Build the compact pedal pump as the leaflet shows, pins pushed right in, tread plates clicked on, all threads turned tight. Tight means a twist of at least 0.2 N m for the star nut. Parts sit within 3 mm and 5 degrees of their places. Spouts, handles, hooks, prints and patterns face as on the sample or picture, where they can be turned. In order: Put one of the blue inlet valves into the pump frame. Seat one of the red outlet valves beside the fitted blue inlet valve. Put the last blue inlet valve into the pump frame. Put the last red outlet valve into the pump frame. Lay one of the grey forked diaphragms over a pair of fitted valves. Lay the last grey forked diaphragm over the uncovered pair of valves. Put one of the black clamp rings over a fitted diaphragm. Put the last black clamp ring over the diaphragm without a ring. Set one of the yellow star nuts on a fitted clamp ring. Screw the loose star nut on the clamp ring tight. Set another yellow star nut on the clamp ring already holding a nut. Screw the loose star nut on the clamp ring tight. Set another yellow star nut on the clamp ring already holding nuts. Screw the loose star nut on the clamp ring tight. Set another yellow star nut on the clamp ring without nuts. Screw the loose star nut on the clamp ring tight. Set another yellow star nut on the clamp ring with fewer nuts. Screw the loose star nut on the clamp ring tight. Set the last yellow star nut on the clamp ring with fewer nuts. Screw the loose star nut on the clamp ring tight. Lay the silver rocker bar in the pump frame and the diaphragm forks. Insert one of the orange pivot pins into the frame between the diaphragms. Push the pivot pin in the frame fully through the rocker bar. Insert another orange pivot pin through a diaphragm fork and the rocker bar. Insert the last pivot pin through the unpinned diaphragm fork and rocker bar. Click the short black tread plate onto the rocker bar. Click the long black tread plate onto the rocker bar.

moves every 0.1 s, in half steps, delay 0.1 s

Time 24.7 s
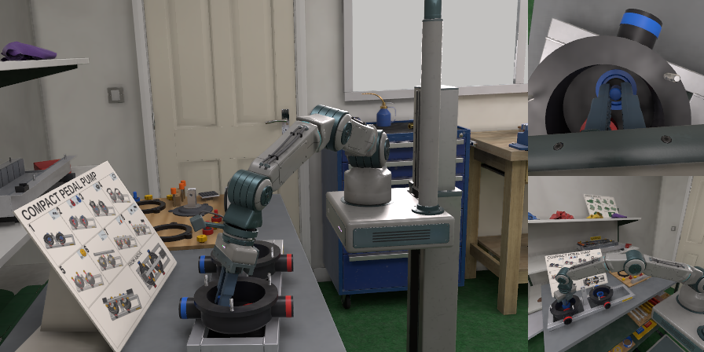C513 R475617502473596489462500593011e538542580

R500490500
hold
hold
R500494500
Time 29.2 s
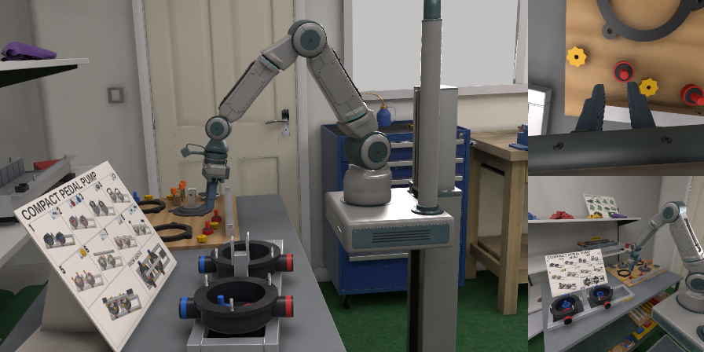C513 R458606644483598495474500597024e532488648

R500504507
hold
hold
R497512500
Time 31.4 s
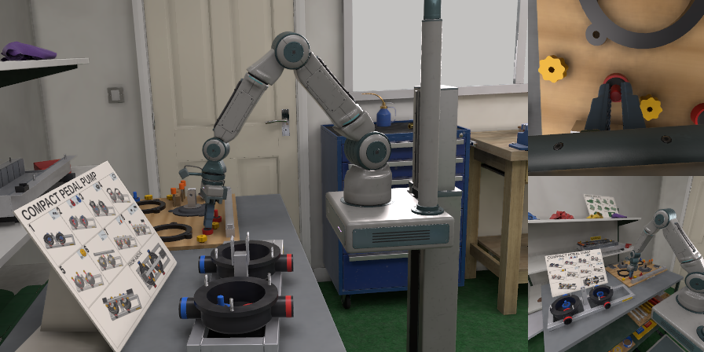C513 R456621644484599496473500596011e522495647

R504452488
R508448473
R513444450
R519442426
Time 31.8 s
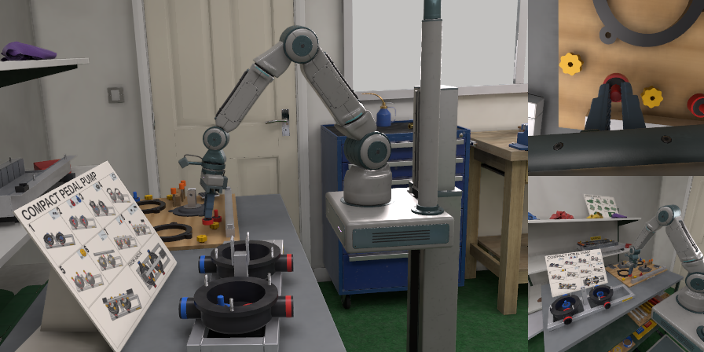C513 R457610639484599495473500596011e529490645

R522444409500502500500
R524448403
R525452401
R525454398
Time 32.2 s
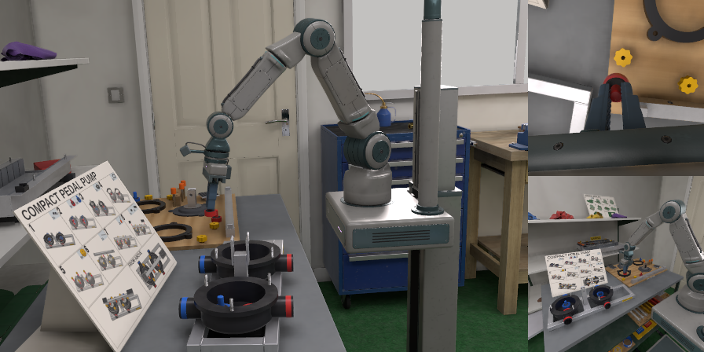C513 R462599620483599496474500597011e539487638

R523456397
R526460397500500500500
R526462397
R527464395
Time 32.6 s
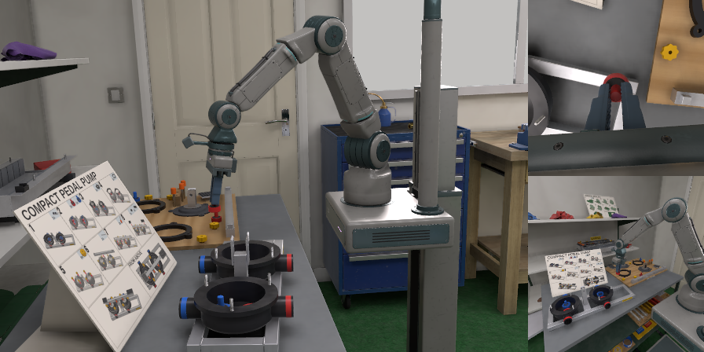C513 R467591599483599496474499597011e545486632

R526466394
R526468394e516512457
R526470394
R525474391
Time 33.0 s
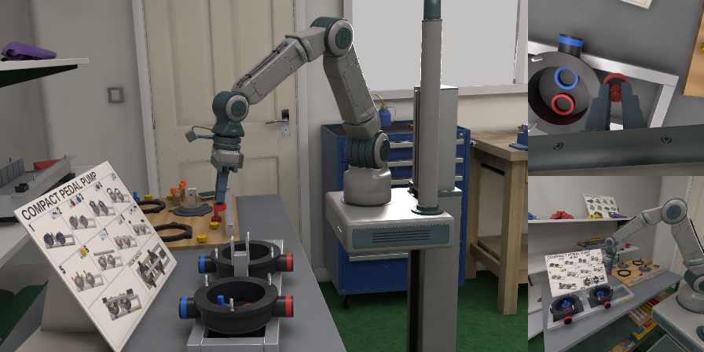C513 R472584577484599496474499597011e548489624

R525478391
R525480391
R528482391500502500500
R528486391
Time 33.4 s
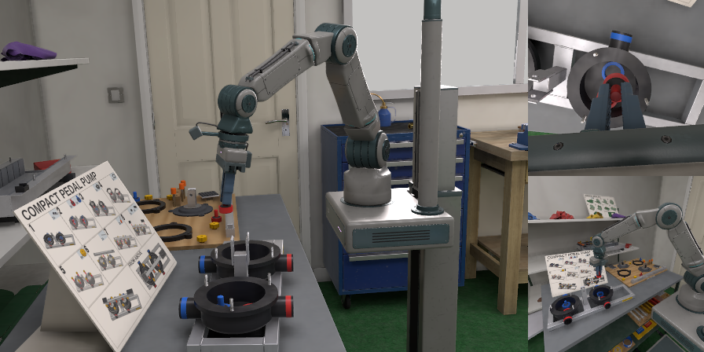C513 R477580554483599497475499597011e548494613

R528492391
R525496391
R525502391
R527512389
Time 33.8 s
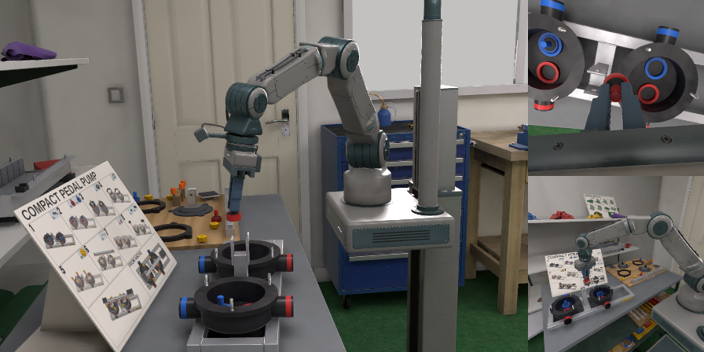C513 R483579531484599497475499597011e547505601

R527524392
R525536398
R520552407
R519568419
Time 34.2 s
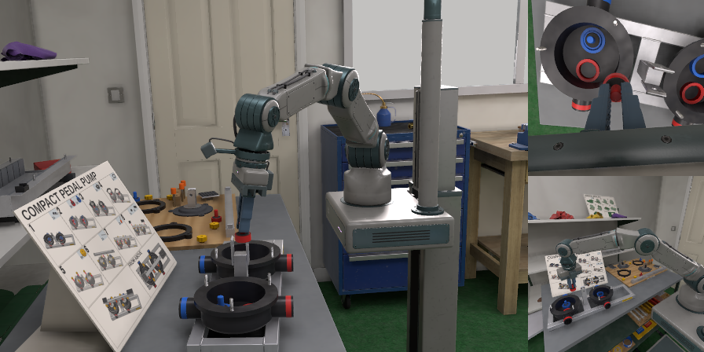C513 R488586510483599497475498597011e544523586

R513578440
R509578462
R503564482
R502544494
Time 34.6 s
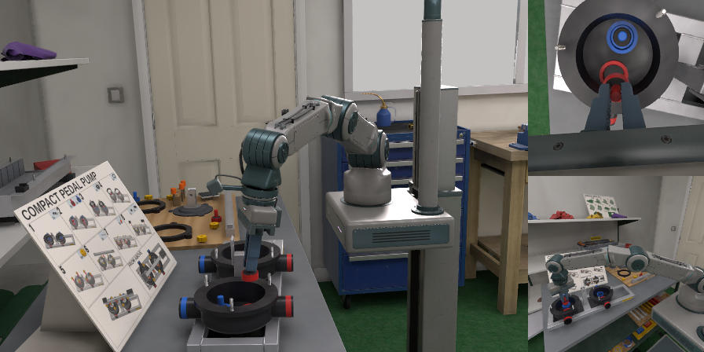C513 R490601501483599497475499597011e543538580

R500522500
R499506502500502500500
hold
hold
